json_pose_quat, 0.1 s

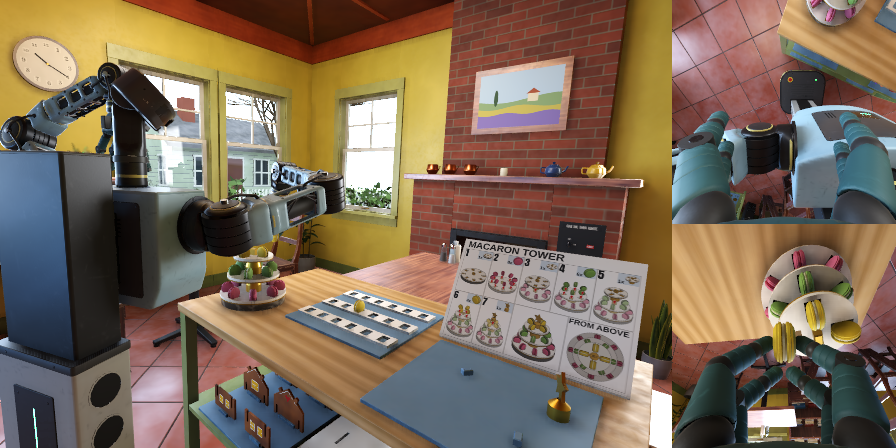R 546 -54 243, 16 30 -94, -88 47 0, 18, tips 19 -17 130, 19 18 131, -19 10 128, -19 -9 128. L 179 182 453, 0 0 -100, 0 -100 0, 112, tips 19 66 131, 19 -66 131, -19 -66 131, -19 66 131. Base. Camera -514 -678 451, 93 34 -14, 35 -94 3
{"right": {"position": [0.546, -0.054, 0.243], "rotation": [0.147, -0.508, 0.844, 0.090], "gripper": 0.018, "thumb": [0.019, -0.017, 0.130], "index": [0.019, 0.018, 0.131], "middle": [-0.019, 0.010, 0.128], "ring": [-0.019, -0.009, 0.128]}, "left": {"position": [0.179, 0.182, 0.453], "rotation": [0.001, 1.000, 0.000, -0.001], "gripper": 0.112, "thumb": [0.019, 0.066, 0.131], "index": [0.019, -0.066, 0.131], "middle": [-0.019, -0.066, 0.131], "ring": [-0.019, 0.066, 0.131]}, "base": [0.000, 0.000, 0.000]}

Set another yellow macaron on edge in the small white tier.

{"right": {"position": [0.528, 0.026, 0.238], "rotation": [0.141, -0.594, 0.785, 0.106], "gripper": 0.003, "thumb": [0.019, -0.011, 0.129], "index": [0.019, 0.009, 0.128], "ring": [-0.019, -0.010, 0.128]}}
